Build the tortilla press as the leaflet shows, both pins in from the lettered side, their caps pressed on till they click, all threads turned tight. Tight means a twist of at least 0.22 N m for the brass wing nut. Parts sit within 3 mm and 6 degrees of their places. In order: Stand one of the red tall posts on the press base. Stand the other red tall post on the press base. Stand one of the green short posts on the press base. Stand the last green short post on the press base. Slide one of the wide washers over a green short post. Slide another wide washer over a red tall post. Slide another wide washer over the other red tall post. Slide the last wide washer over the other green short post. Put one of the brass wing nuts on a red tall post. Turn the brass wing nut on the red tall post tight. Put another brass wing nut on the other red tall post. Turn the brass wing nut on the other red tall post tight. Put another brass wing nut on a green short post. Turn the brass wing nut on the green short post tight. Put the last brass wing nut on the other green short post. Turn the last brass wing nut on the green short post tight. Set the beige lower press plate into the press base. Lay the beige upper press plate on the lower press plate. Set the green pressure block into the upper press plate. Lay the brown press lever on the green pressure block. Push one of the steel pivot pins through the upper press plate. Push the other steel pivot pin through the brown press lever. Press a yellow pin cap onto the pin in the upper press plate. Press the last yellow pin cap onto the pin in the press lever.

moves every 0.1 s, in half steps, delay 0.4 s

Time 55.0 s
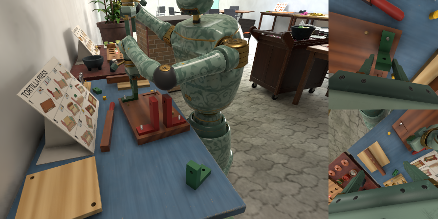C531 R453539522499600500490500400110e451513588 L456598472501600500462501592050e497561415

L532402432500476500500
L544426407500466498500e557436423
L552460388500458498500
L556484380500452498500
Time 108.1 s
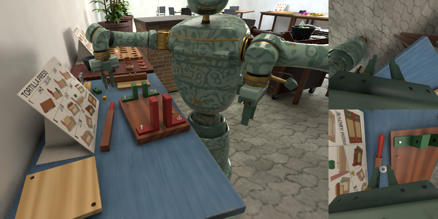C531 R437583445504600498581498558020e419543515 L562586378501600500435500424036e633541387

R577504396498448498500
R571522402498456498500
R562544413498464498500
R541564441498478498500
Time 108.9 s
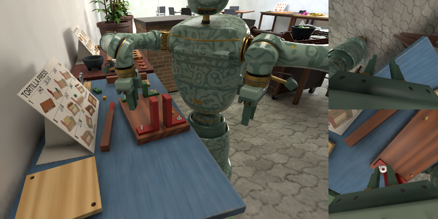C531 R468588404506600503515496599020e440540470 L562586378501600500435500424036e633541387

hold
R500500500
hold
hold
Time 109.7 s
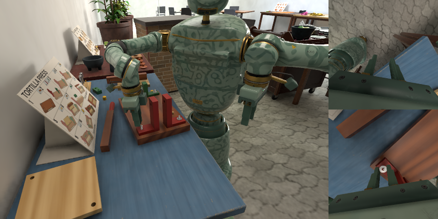C531 R471600400506600503511497599020e443548467 L562586378501600500435500424036e633541387

R514494503
hold
hold
R500500500500500498500
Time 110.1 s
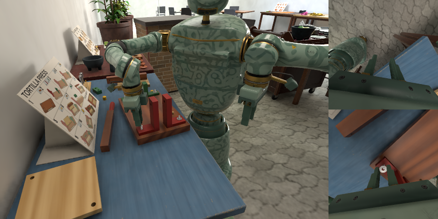C531 R472600400506600502511497599020e443548467 L562586378501600500435500424036e633541387

hold
hold
hold
R500500502
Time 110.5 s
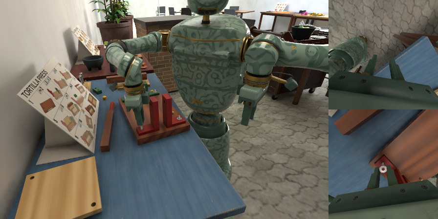C531 R473600401506600502511497599020e443548467 L562586378501600500435500424036e633541387

R500504502
R500508502
R502510500
R502510500
R500510500
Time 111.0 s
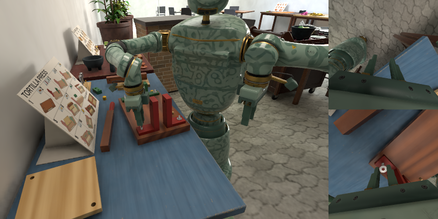C531 R473600401507600502511497599020e443548467 L562586378501600500435500424036e633541387

R500510502
R500510502
R500510502
R500508500
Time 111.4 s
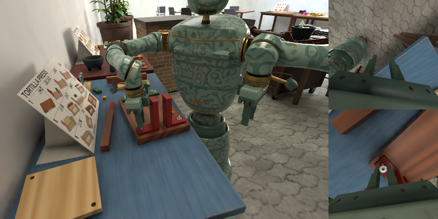C531 R474602400507600502511497599020e443549467 L562586378501600500435500424036e633541387

R502508500
R502508502
R500510502
R500510500
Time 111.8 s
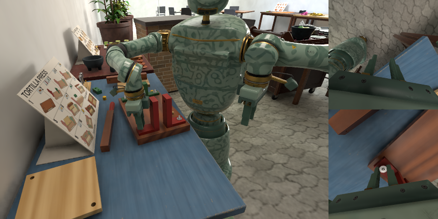C531 R473605401507600502511497599020e443551467 L562586378501600500435500424036e633541387

R502508500
hold
hold
R500500502
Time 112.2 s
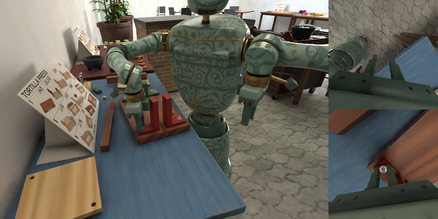C531 R473607401507600502511497599020e443552467 L562586378501600500435500424036e633541387

hold
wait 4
R502500502500500500512
hold
hold
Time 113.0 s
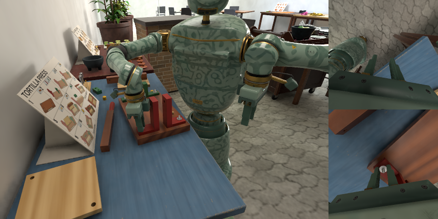C531 R473607400507600502511497599020e443552467 L562586378501600500435500424036e633541387

R500500500
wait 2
R500488500
R500472502
R500446502
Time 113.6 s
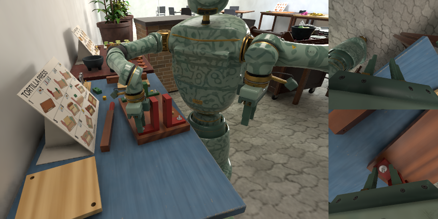C531 R474607401507600502511497599032e443552467 L562586378501600500435500424036e633541387

R496422506500502500500
R483400517500508500500
R467392533500518500500
R441408555500534502500
R424434574502546502500
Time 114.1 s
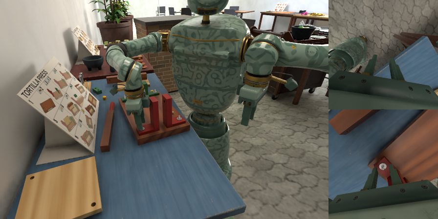C531 R473601401507600502511497599032e443549467 L562586378501600500435500424036e633541387

R411466585502556502500
R404488590502562504500
R402500594504568504500
R404502594506574502500
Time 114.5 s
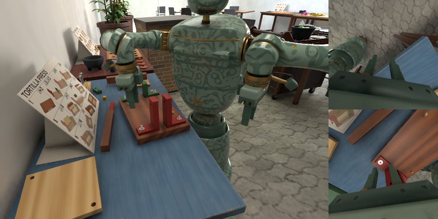C531 R466581407506600500524498597032e437537474 L562586378501600500435500424036e633541387

R404504594506578502500
R404504594506580504500
R404504594506582504500
R406504592506582502500
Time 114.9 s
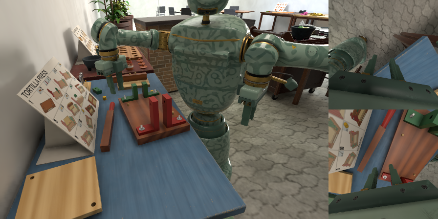C531 R447577425504600498563499578032e425536494 L562586378501600500435500424036e633541387

R406504592506582502500
R406502592506582502500
R406502594506582501500
R406502594506582499500
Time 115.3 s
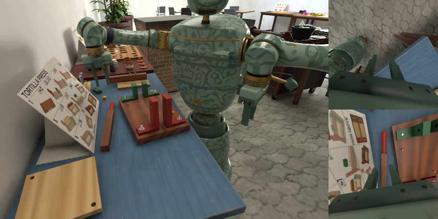C531 R427577444502600499595499531032e420539515 L562586378501600500435500424036e633541387

R406502594506580499500
R404502596506578501500
R404504596506574501500
R406508594504568498500
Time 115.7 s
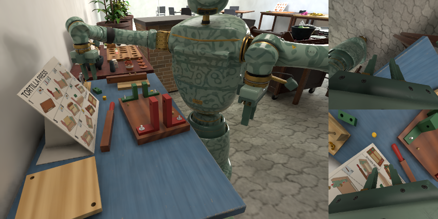C531 R408578463502600501596499474032e419541531 L562586378501600500435500424036e633541387

R410524591504560498500
R414546587504554500500
R430576572504542500500
R449598556502530500500
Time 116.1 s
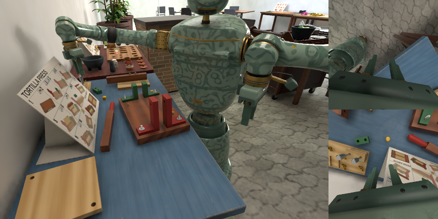C531 R388578482505600503568499427032e420543541 L562586378501600500435500424036e633541387

R471602534502518502500
R487590517
R495564508
R498540504
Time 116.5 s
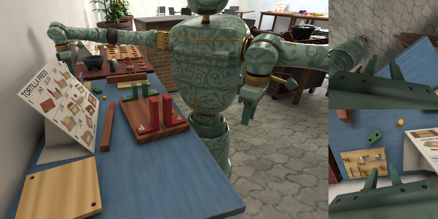C531 R371587498508600502536499407032e421546543 L562586378501600500435500424036e633541387

R500518502
hold
hold
hold
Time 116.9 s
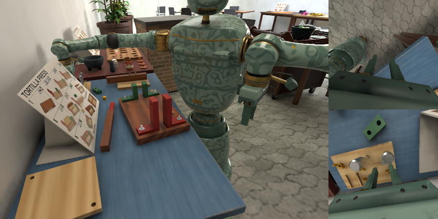C531 R367606503508600502528500404032e421552544 L562586378501600500435500424036e633541387

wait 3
R508508501
R512516501498498500500
R510526503
R504530502
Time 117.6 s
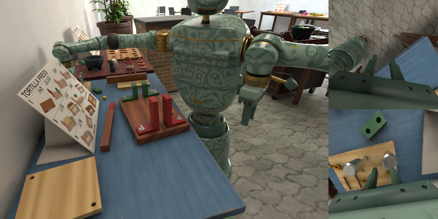C531 R367608503508600502528500404032e421552544 L562586378501600500435500424036e633541387

R502530500
R500524500
R500514502
hold
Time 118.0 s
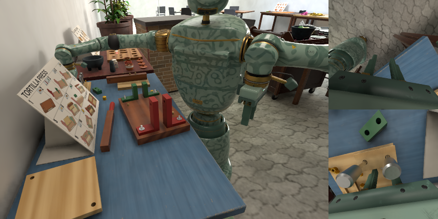C531 R368612503508600501529499404032e422553546 L562586378501600500435500424036e633541387

hold
hold
R500502500500500500497
hold
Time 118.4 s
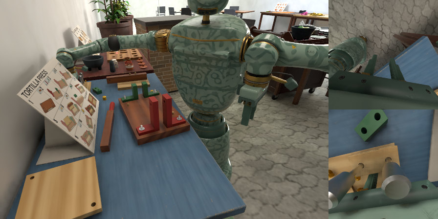C531 R368616503508600501529499404032e422555546 L562586378501600500435500424036e633541387

R502502500500500500497
hold
R500502500500500498497
hold
R500502500500500500497
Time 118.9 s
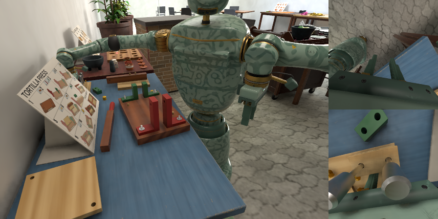C531 R368616503507600501529499404029e422555546 L562586378501600500435500424036e633541387

hold
R502502502500500500497
hold
R500502502500500500497
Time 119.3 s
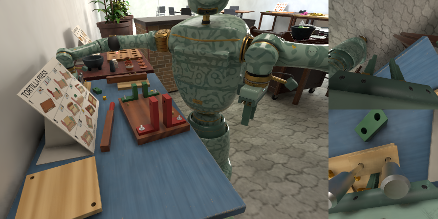C531 R368616503508600501529499404023e421555545 L562586378501600500435500424036e633541387

hold
R500502502500500500497
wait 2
R500490500
R500476500
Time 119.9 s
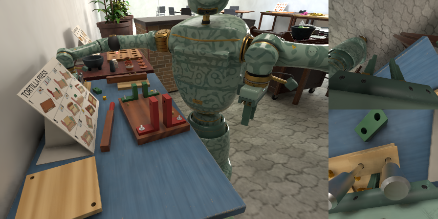C531 R368616503507600501529499404020e422555546 L562586378501600500435500424036e633541387

R502450500
R504426500
R508404497500496500500
R519390492500490498500
R540388481500478498500
R561398471500464500500
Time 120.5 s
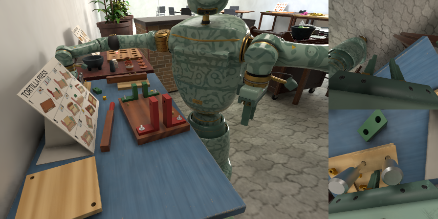C531 R368611503508600501529499404020e422553546 L562586378501600500435500424036e633541387

R581422463500452500500
R598446454500444498500e503480512
R611472449502438498500
R615488447502434498500
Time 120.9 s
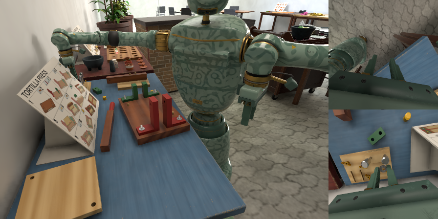C531 R373590501507600502536499407020e422548548 L562586378501600500435500424036e633541387

R617500446500432498500
R615504445500432498500
R617504444500432498500
R617504444500434498500
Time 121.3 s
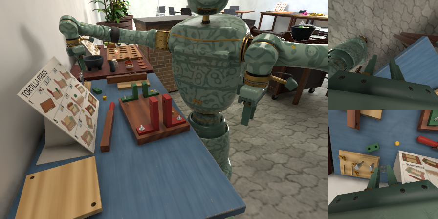C531 R392578492505600505569500427020e423544550 L562586378501600500435500424036e633541387

R617506444500438498500
R613516447500444498500
R598544454500456498500e489510441
R579572463500466498500e492522447
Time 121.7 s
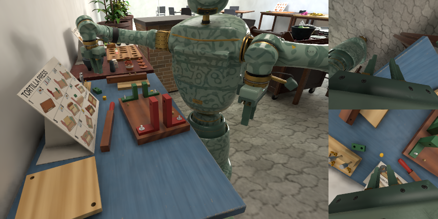C531 R416578481501600507595501468020e422544546 L562586378501600500435500424036e633541387

R550584476500480496500e495532469
R525580488
R510560497
R504538500498500500500
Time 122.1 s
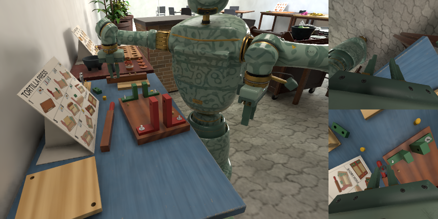C531 R438582470498600508600502507020e419544534 L562586378501600500435500424036e633541387

R502518502
hold
hold
hold
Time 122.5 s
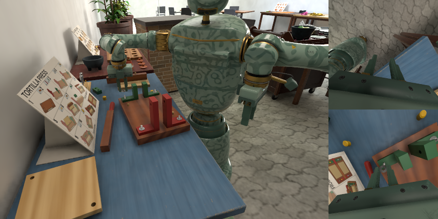C531 R445598467499600509599500515020e418550529 L562586378501600500434500424036e633541387

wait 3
R502500500
R502502500
R502504500500500498500
R500506502
R500508502
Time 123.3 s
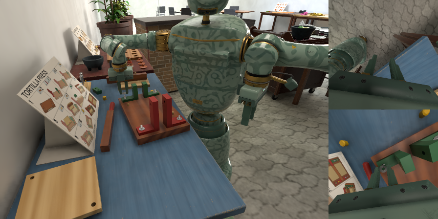C531 R445600467498600508599500515020e419551530 L562586378501600500435500424036e633541387

R500510500
R502510500
R502510500
R500510502
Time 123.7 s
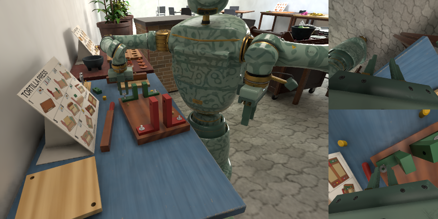C531 R445602467499600508599499515020e419552530 L562586378501600500435500424036e633541387

R500510502
R500510500
R500510500
R500510500
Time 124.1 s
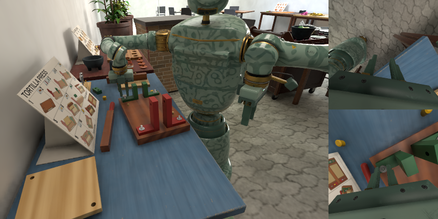C531 R445604467499600508599499515020e419553530 L562586378501600500435500424036e633541387

R500510502
R500508502
hold
R502502500
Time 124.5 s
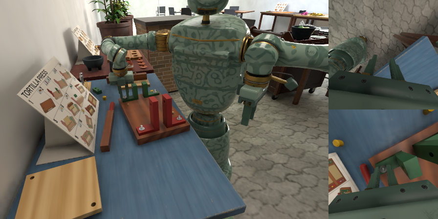C531 R445606467499600508599499515020e419554530 L562586378501600500435500424036e633541387

hold
R502502500500500500500
R500500502
hold
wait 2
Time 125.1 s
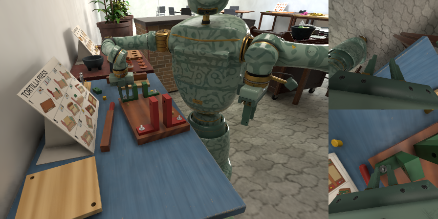C531 R445607467499600508599500515020e419554530 L562586378501600500435500424036e633541387

hold
hold
R500500500500500500512
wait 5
R500488500
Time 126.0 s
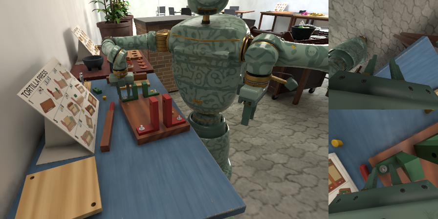C531 R445607467499600508599500515032e419554530 L562586378501600500435500424036e633541387

R500474500
R500450502
R496430504
R479408506500502500500
R459400513500506498484
R430414522498512498500
R405440530496518500500
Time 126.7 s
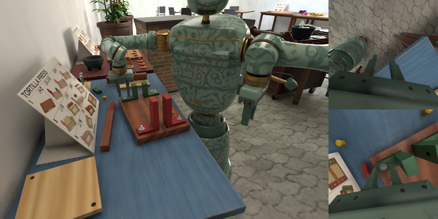C531 R445602467499600508599500515032e419552530 L562586378501600500435500424036e633541387

R389470537496522502500
R380490538496524502500
R378502538496526502500
R376506538496528502500
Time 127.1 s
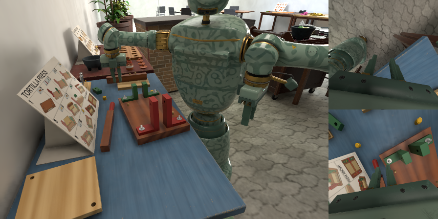C531 R436583470500600507599499511016e419544535 L562586378501600500435500424036e633541387

R376506538496530504500
R376504538496530504500
R376504540496528504500
R376506540496526506500
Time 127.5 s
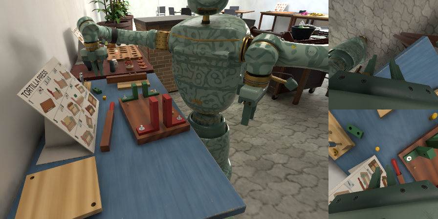C531 R413579477501600503600499494016e421544544 L562586378501600500435500424036e633541387

R380514538496524506500
R385530536498522504500
R403560532498518504500e489506461
R426584524499512506500
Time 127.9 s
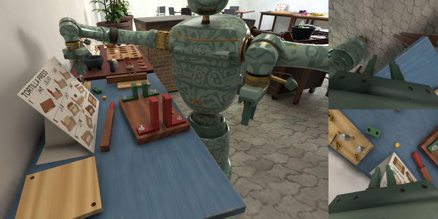C531 R387580484501600499596498474016e421544545 L562586378501600500435500424036e633541387

R454588516499508506500
R479580510
R494560505
R498538504
